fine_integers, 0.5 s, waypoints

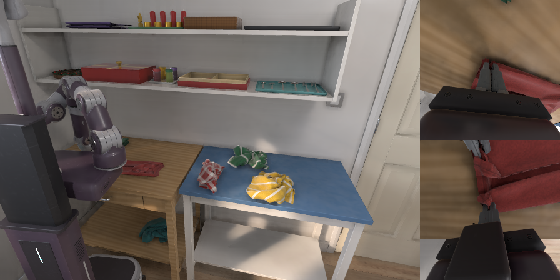R 312 41 836, 31 1 -95, 0 -100 -1, 3. L 432 37 835, -8 0 -100, 21 -98 -1, 7. Base. Camera -748 -695 1537, 90 8 -42, 10 -100 1
31218,4057,83608,-30887,97,-4911,340,43248,3725,83485,-31168,-3368,1235,704,0,0,0

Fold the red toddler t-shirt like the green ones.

31215,4891,83571,-31008,56,-4924,42,43251,4543,83435,-31282,-3390,1256,778,3,8068,1
